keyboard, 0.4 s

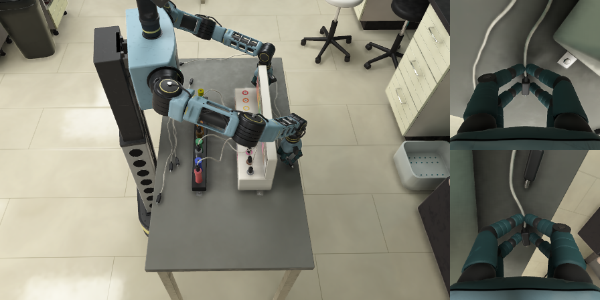R 273 1281 866, 1 100 -4, 96 0 29, 0, tips 19 -8 129, 19 6 129, -19 13 131, -19 -11 131. L 183 1280 1300, -2 100 4, -84 0 -54, 0, tips 19 8 129, 19 -8 129, -19 -11 131, -19 14 131. Base. Camera 1306, 0 82 58, 100 0 0

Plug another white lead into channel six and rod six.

R> d13 r78 w17 i9 e4 l2 index 0 -1 0 middle 0 -1 -1 L> d24 r66 w13 k2 q2 l3 index 0 1 0 ring 0 -1 -1
